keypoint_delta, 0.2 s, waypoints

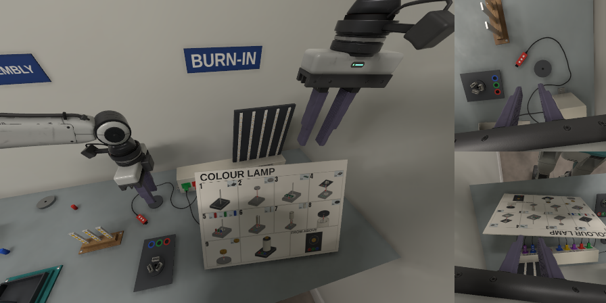R 191 203 275, -1 100 -1, -100 -1 -1, 32. L -252 439 286, 0 100 1, -22 -1 98, 36. Base. Head 0 41. Camera 559, 0 66 75, 100 0 0

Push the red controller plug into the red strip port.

R500500500499500501500500500 L450527470536501495463500504 E502500
